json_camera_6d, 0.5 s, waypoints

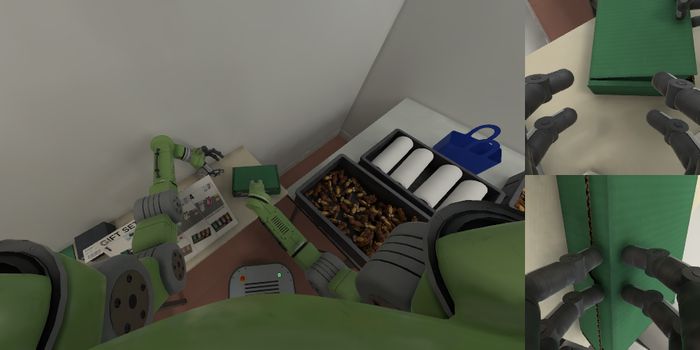R -30 68 877, -6 -11 99, -6 -99 -11, 14, tips 18 -15 145, 18 15 145, -18 15 145, -18 -15 146. L -212 -49 855, 68 23 69, 12 90 -42, 62, tips 18 39 147, 18 -39 147, -18 -39 147, -18 39 147. Base. Head -5 58. Camera 1657, 0 -53 -85
{"right": {"position": [-0.030, 0.068, 0.877], "rotation": [-0.997, 0.068, -0.048, -0.062, -0.991, -0.115], "gripper": 0.014, "thumb": [0.018, -0.015, 0.145], "index": [0.018, 0.015, 0.145], "middle": [-0.018, 0.015, 0.145], "ring": [-0.018, -0.015, 0.146]}, "left": {"position": [-0.212, -0.049, 0.855], "rotation": [0.720, -0.365, -0.590, 0.116, 0.902, -0.417], "gripper": 0.062, "thumb": [0.018, 0.039, 0.147], "index": [0.018, -0.039, 0.147], "middle": [-0.018, -0.039, 0.147], "ring": [-0.018, 0.039, 0.147]}, "base": [0.000, 0.000, 0.000], "head": [-0.087, 1.013]}

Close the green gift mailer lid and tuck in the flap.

{"right": {"position": [-0.029, 0.086, 0.879], "rotation": [-0.997, 0.066, -0.043, -0.076, -0.947, 0.312], "gripper": 0.037, "thumb": [0.018, -0.027, 0.147], "index": [0.018, 0.027, 0.147], "middle": [-0.018, 0.028, 0.147], "ring": [-0.018, -0.026, 0.147]}, "left": {"position": [-0.212, -0.049, 0.855], "rotation": [0.720, -0.365, -0.590, 0.116, 0.901, -0.417], "gripper": 0.063, "thumb": [0.018, 0.039, 0.147], "index": [0.018, -0.039, 0.146], "middle": [-0.018, -0.039, 0.146], "ring": [-0.018, 0.038, 0.147]}, "base": [0.000, 0.000, 0.000], "head": [-0.088, 1.013]}
